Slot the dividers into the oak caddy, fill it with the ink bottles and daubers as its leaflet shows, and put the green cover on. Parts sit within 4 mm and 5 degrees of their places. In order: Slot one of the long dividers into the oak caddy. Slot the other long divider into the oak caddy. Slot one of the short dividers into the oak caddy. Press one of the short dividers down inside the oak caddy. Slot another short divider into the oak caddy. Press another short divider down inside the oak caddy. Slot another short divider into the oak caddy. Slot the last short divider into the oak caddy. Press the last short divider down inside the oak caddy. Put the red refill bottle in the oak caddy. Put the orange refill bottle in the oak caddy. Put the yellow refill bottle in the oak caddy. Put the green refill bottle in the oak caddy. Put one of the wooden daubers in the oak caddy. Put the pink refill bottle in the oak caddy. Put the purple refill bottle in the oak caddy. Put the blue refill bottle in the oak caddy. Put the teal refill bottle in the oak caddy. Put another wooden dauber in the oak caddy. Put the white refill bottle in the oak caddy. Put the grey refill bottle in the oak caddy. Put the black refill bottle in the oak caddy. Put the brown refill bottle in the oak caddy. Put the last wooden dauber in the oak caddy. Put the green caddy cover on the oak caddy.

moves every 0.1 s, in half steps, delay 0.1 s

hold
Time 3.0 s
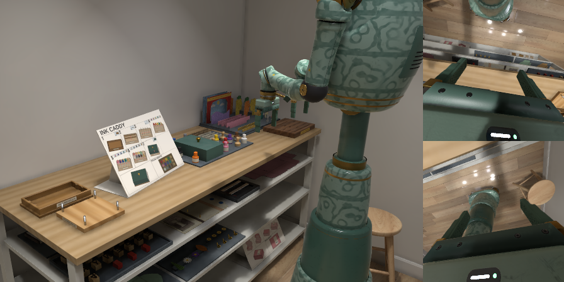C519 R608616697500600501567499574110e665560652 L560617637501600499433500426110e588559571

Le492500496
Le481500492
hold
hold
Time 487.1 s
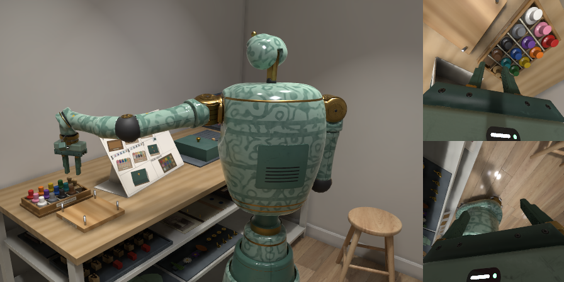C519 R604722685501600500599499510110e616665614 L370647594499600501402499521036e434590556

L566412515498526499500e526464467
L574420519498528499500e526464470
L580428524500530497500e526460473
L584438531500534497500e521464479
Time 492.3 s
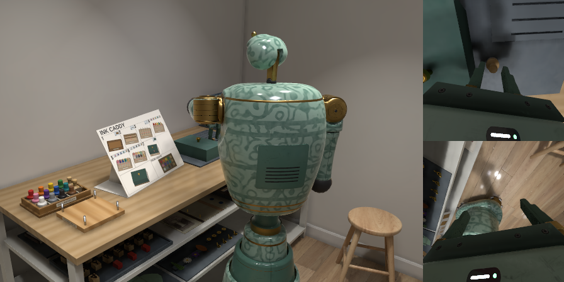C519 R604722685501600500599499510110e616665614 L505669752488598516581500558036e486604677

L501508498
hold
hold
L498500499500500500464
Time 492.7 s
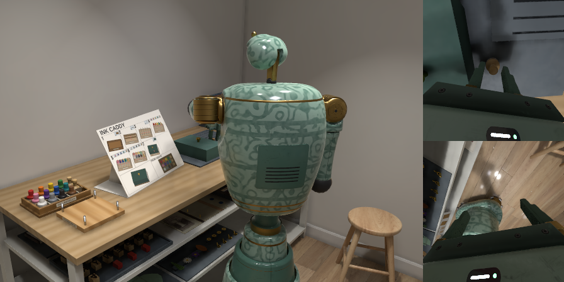C519 R604722685501600500599499510110e616665614 L505670752488598516581500558036e486605677

hold
hold
L500498500
L500496500
L501488498
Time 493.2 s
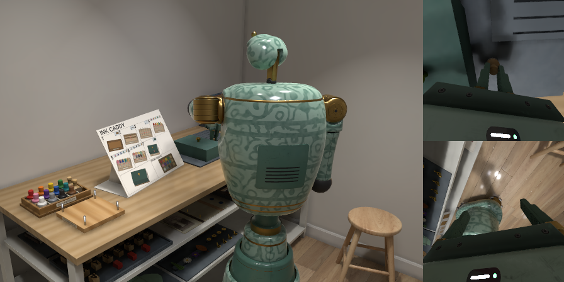C519 R604722685501600500599499510110e616665614 L505670752488598516581500558017e486605677

L500474497e489482501
L497452495500498500500e480470501
L492432491498492499500
L484422478495482496500
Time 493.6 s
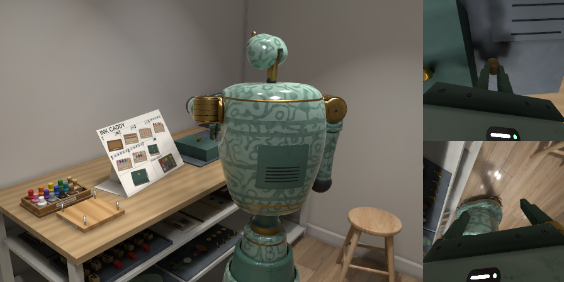C519 R604722685501600500599499510110e616665614 L505665752488598516581500559017e483601677

L474422466494472495500
L469438457492468493500
L467454453492464493500
L465466449492462493500
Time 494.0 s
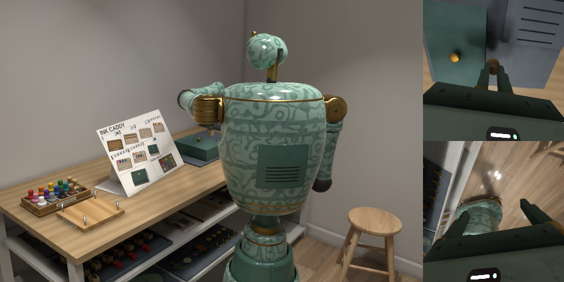C519 R604722685501600500599499510110e616665614 L499648745490599511567499574017e470593674

L464474447491462492500
L463482444492464491500
L462484443494462492500
L460488439495462493500e438478462
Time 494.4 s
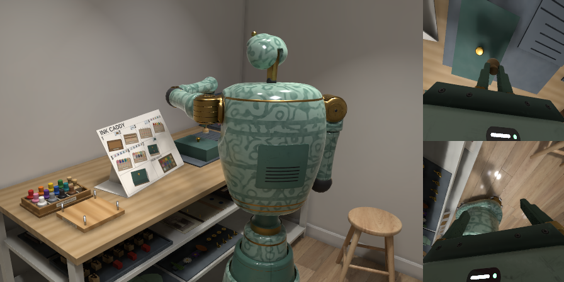C519 R604722685501600500599499510110e616665614 L492643733493600504544499590017e457589668

L460492436495462493500
L460494436497462492500
L459496435497462492500
L457496431497462492500
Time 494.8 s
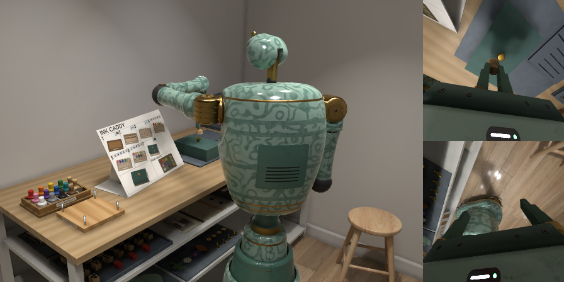C519 R604722685501600500599499510110e616665614 L484641722497600501521499598017e446587661

L457498428498462493500
L457500428498464496500
L457500428498462496500
L454500428498462496500
